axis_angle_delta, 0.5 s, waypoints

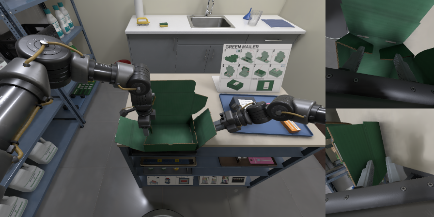R 507 -228 959, 7 76 -64, 2 -65 -76, 28. L 514 73 962, 3 -1 -100, 100 0 3, 67. Base. Head 0 48. Camera 126 -1 1524, 67 0 -74, 0 -100 0

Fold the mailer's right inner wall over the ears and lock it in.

right position: 0.2 1.4 -0.4; rotation: 0.36 -0.43 -0.83 1.4; gripper: 5.6
left position: -0.1 0.3 -1.1; rotation: 0.68 0.74 -0.02 0.7; gripper: 6.9
base: 0.0 0.0 0.0
